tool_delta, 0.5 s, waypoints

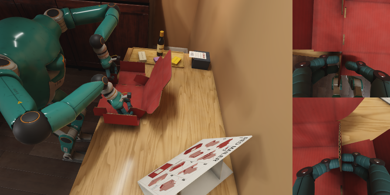R -58 676 514, 54 84 -4, -7 0 -100, 0, tips 0 -8 129, 12 7 129, -12 6 130. L -177 662 777, 26 97 -2, -8 0 -100, 12, tips 0 17 130, 12 -12 131, -12 -12 131. Base. Camera 1499, 2 73 68, 100 -3 0

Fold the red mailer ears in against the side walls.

R497500505500499499501t500511492i500487494m500492494 L500502501500500501489t500491500i500507500m500508500
